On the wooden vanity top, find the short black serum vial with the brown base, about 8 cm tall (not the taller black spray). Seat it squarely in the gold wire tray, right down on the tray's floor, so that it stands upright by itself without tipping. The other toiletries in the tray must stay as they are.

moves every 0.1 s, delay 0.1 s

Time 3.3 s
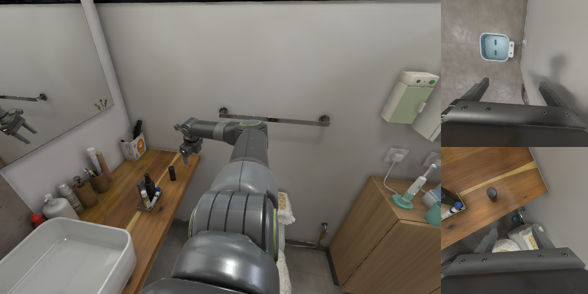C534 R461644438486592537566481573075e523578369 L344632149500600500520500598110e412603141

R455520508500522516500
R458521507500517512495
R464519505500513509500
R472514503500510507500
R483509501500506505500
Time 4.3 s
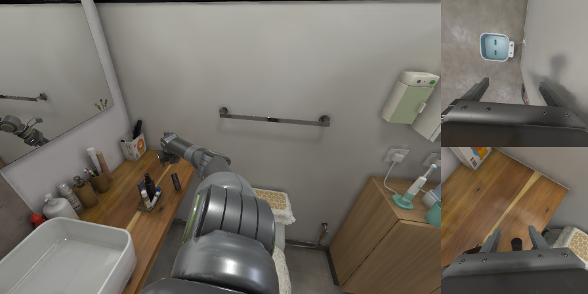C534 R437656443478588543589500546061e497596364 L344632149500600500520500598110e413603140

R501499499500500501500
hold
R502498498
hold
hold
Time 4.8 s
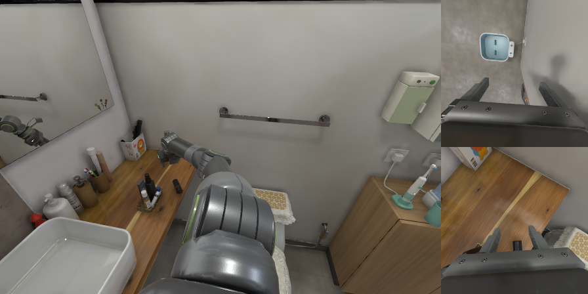C534 R437656443477587543589500546061e498596364 L344632149500600500520500598110e413603140

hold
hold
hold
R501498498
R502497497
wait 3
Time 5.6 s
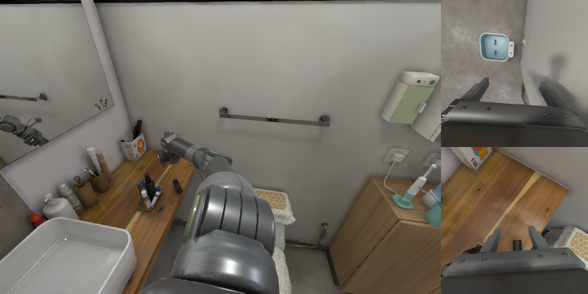C534 R438656443477587543589500546061e499596365 L344632149500600500520500598110e413603140

R502499497499500499500
R503499494497500498500
R507500488492501496500
R511500482486501493500
R513500477482500491500
R514501474481500489500
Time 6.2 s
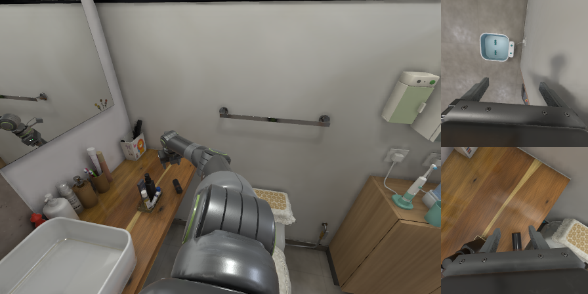C534 R441656437485595528589500546061e495594365 L344632149500600500520500598110e413603140

R514501475482501490500
R512500478484501492500
R509499484489500494500
R505498490494500497500
R503498495
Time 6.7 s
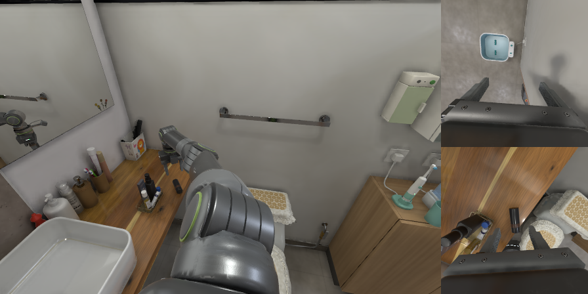C534 R446657427500600501589500545061e486590365 L345632149500600500520500598110e413603140

hold
hold
hold
R501500498 L501502499
R501506498e495507499 L501507499e498506502
R501514498e495516499 L501515499e498515502
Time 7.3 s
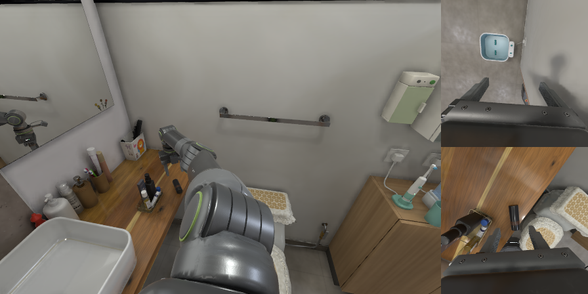C534 R447657426500600500589500545061e486591365 L344632149500600500520500598110e413604140

R501521498e494521499 L501521499e498520502
R501524498e492521498 L501525499e499522503
R501522498e493520498 L501523499e499521503
R501519498e494519499 L502521499e499520502
R502516498e495519499 L501518499e498518502
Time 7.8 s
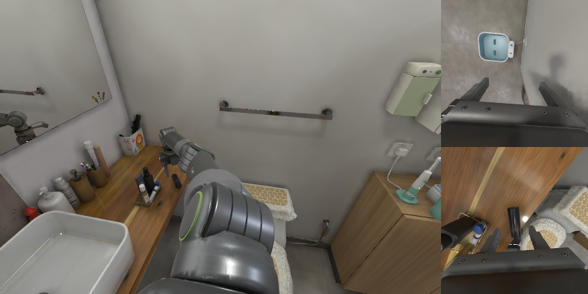C534 R447659426500600500589500545061e485591365 L345634150500600500520500598110e413605140

R502517498e496519499 L501518498e498518502
R501517498e495519499 L501519499e498518502
R501517498e495519499 L501518499e498518502
R501514498e498519500 L501515499e497517502
R501507498e500515501 L501509499e496512502
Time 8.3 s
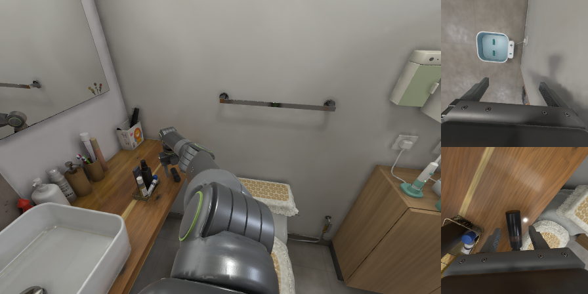C534 R446659426500600500589500545061e485591365 L345633149500600500520500598110e413604140

L501502499
R502498498
hold
hold
hold
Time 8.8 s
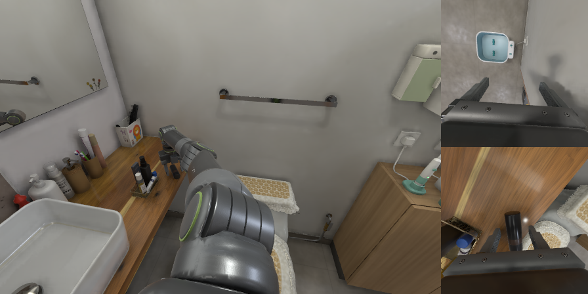C534 R447657426500600500589500545061e486590365 L344632149500600500520500598110e412603140

R501499498500500500460
R501499498500500500460
R501499498500500500460
hold
hold
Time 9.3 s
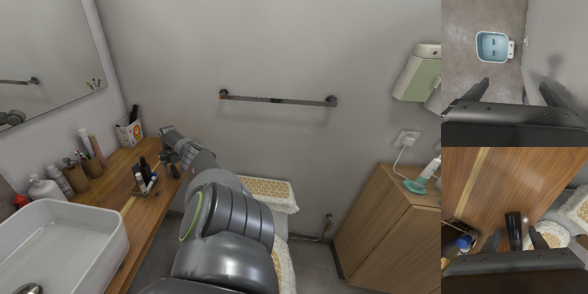C534 R446657426500600500589500545060e486590365 L344632150500600500520500598110e413603140

R501498498500500500465
hold
hold
hold
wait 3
R501496498
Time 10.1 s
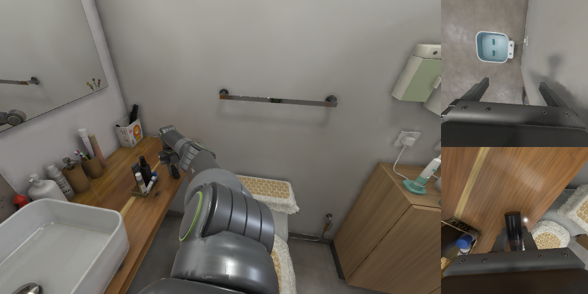C534 R446657426500600500589500545031e485590365 L344632149500600500520500598110e413603140

R501493499501500500500
R501484499502500501500
R501475498504499503500
R499474491507498505500
R497479482509498507500
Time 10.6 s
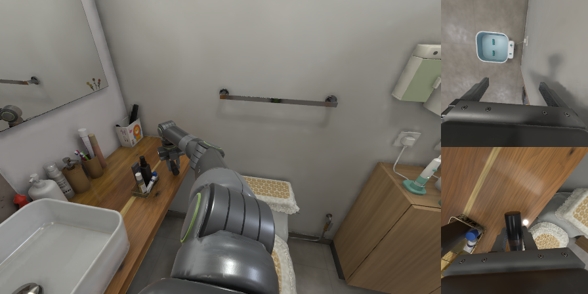C534 R446648425496600506589500546031e498589367 L345632149500600500520500598110e413603140

R495484478512498509500
R492490476517497513500
R490496474520496516500
R490498472522495518500
R490498472524494518500
